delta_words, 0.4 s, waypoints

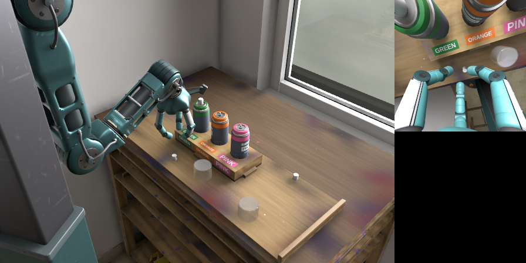R -73 669 916, 5 100 5, -11 6 -99, 33, tips 0 -25 153, 22 12 153, -22 13 153. Base. Camera 769, -1 59 81, 100 2 0

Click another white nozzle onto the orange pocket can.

R left 15 down 34 near 20 tipnear 3 ccw 1 tipleft 2 open 1t500500499i500500499m500500499 B500500500
